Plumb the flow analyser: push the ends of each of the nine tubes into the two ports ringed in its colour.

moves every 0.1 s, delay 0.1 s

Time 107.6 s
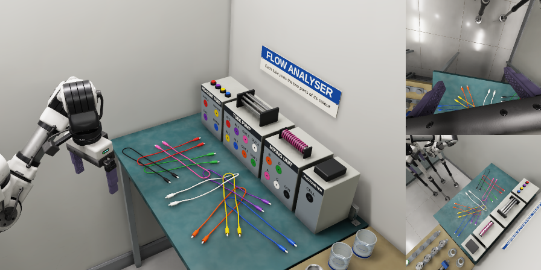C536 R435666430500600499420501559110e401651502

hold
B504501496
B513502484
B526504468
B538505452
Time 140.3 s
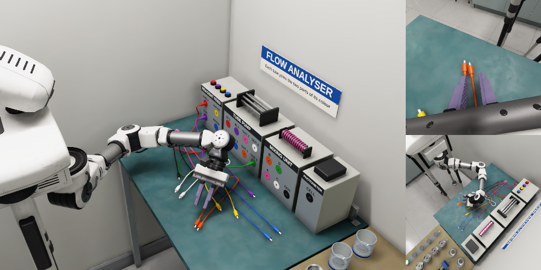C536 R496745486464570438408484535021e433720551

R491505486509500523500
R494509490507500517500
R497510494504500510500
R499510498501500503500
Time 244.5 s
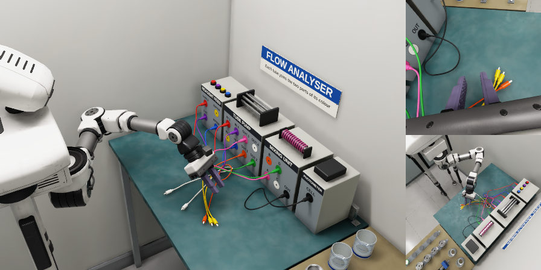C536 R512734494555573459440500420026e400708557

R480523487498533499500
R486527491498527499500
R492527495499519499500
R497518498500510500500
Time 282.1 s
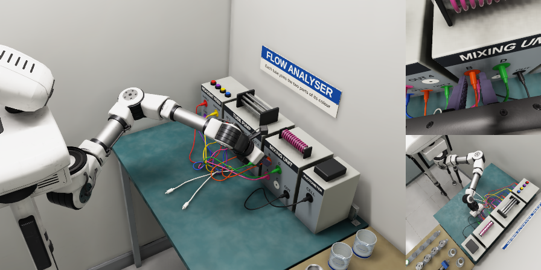C536 R554725521560572534550500413023e439681545

hold
hold
R494495496
R486489492500503500500
R472482484500514500500
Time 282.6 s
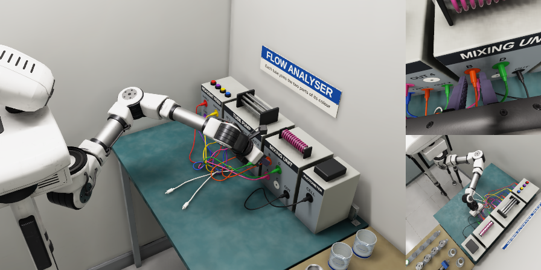C536 R552723520560572534549500413023e439680545

R461480478500526500500
R459486480500532500500
R464495485499534500500
R469503490499535500500
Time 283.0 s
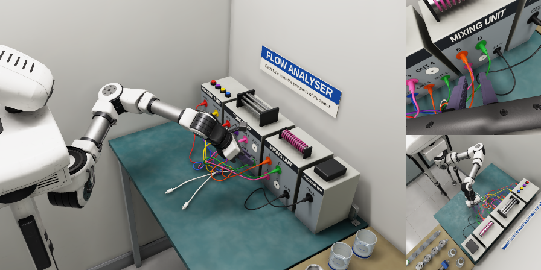C536 R537717512569572511516501401023e422680551

R471506493499536500500
R472509495500536500500
R474510497500536500500
R474511497499535500500
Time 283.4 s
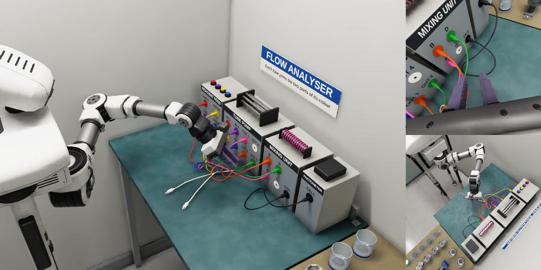C536 R525720510566572477466501406023e405693556

R473510497499535500500
R472511497499535500500
R473510497500535500500
R473511497500536501500
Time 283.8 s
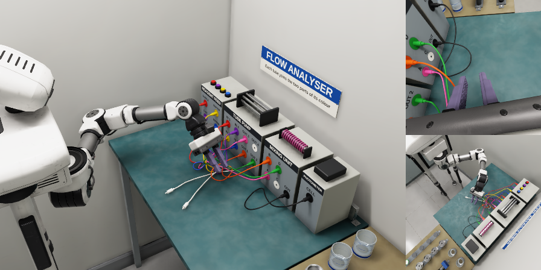C536 R514724509547571448426501433023e402709557

R473511498500536501500
R472511498500535500500
R472511498500535500503
R473513498500535501500
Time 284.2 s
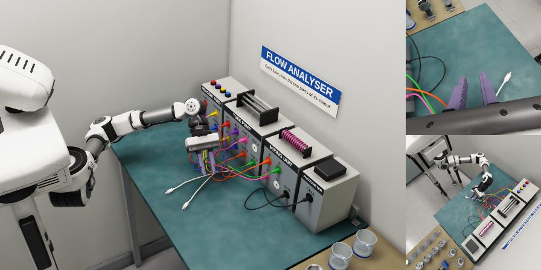C536 R503728508517571432403501477023e407717556

R475516499500535501500
R477520500500535501500e521492498
R480524500500534501500e516478500
R486527500500528501500e514475500
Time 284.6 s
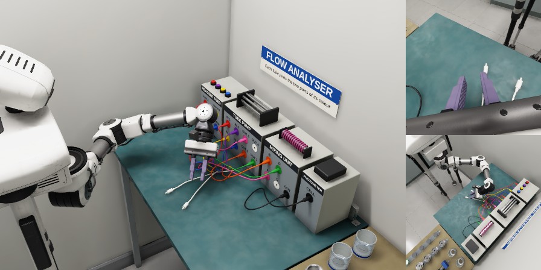C536 R493735507482571432404501527026e415719555

R492526501500521500500e515486498
R497517501500512500500e511495498
R499507500e505499499
Re501500500
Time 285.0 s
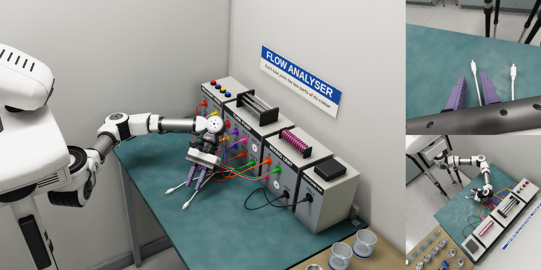C536 R490744507464570438414500550026e421712555

hold
hold
R496504493e497494501
R490512482e492490502
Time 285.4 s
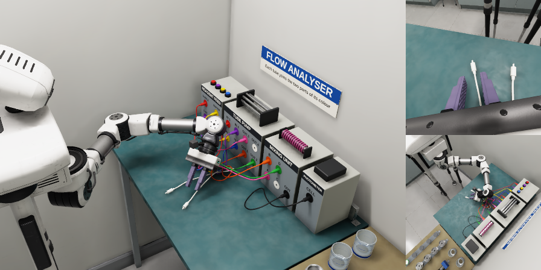C536 R490744507465570438414500550026e421712555

R486518478e489496503
R488520481
R493518487
R497512494500500500473
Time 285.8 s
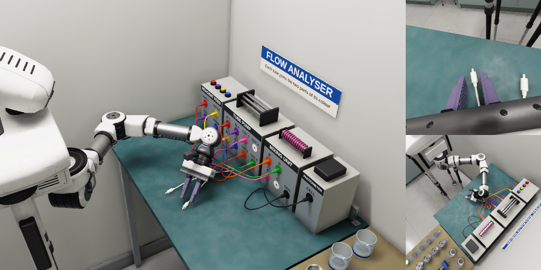C536 R485751499464570439414500550026e417711556

R498509498
hold
R500501500
hold
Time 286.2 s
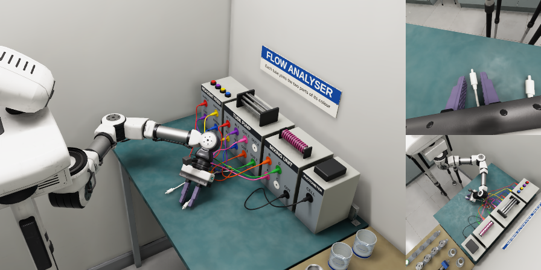C536 R484754498464571439414500550026e417713556

hold
hold
hold
hold
hold
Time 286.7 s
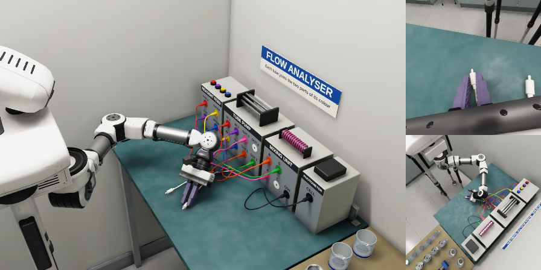C536 R484754498464571439414500550010e417713556

hold
hold
R501484500500493500500
R503469499500485500500
R508462499501477499500
